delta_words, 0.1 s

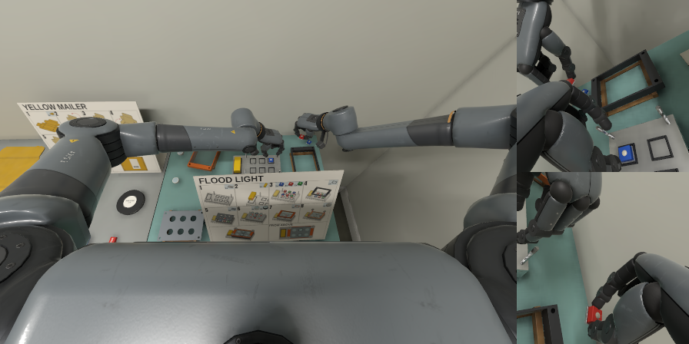R 188 573 486, 10 97 21, -74 -7 67, 6, tips 16 30 124, 25 60 125, 6 45 66, -13 42 59. L 57 594 408, 0 100 0, -94 0 -35, 19, tips 17 -22 124, 26 -71 125, 6 -44 74, -13 -41 65. Base. Head 0 62. Camera 689, 0 88 47, 100 0 0

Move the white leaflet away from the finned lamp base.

R right 0 close 6t502507498i499494497m500500500r500500500 L up 13 tipaway 0 open 1t500500500i500500499m500500501r500501502 B500500500 E500500
